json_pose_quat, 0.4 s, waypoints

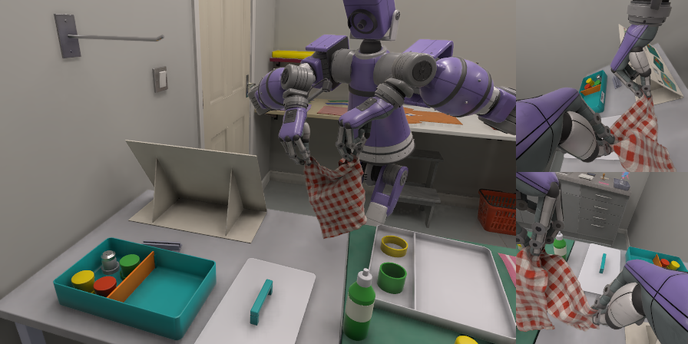R 512 112 1061, -22 26 -94, 95 27 -15, 0, tips 15 42 125, 24 49 125, 3 45 124, -10 43 55. L 510 242 1114, 0 0 -100, -81 58 0, 0, tips 13 -39 125, 25 -47 125, 6 -52 126, -11 -43 55. Base. Camera 1186 630 1388, -64 -66 -40, -73 69 2
{"right": {"position": [0.512, 0.112, 1.061], "rotation": [0.170, -0.604, -0.778, -0.036], "gripper": 0.000, "thumb": [0.015, 0.042, 0.125], "index": [0.024, 0.049, 0.125], "middle": [0.003, 0.045, 0.124], "ring": [-0.010, 0.043, 0.055]}, "left": {"position": [0.510, 0.242, 1.114], "rotation": [0.001, 0.456, -0.890, 0.001], "gripper": 0.000, "thumb": [0.013, -0.039, 0.125], "index": [0.025, -0.047, 0.125], "middle": [0.006, -0.052, 0.126], "ring": [-0.011, -0.043, 0.055]}, "base": [0.000, 0.000, 0.000]}

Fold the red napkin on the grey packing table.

{"right": {"position": [0.531, 0.076, 1.071], "rotation": [0.029, -0.635, -0.772, -0.004], "thumb": [0.017, 0.061, 0.118], "index": [0.021, 0.040, 0.122], "middle": [0.005, 0.038, 0.121], "ring": [-0.010, 0.043, 0.056]}, "left": {"position": [0.541, 0.247, 1.081], "rotation": [-0.001, 0.557, -0.831, -0.001], "thumb": [0.017, -0.058, 0.117], "index": [0.021, -0.040, 0.122], "middle": [0.005, -0.042, 0.121], "ring": [-0.011, -0.043, 0.056]}}
